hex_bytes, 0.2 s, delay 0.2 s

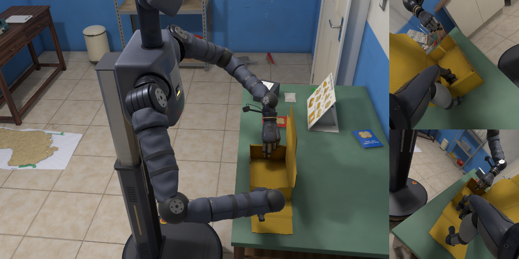R 164 1091 942, 0 99 10, -11 -10 99, 28, tips 15 17 107, 16 76 108, 6 44 75, -10 40 66, -22 39 60. L 251 1118 1297, 4 100 -2, 10 2 99, 35, tips 15 -22 125, 24 -72 125, 6 -72 126, -10 -39 65, -22 -39 60. Base. Camera 1987, -4 60 80, 100 6 0

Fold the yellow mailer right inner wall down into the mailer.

8337CA85B83480F7E8B63800800800800800800800800800800800800800800800800800800800800800A26800800800800800800800800800800800800800800800800800800
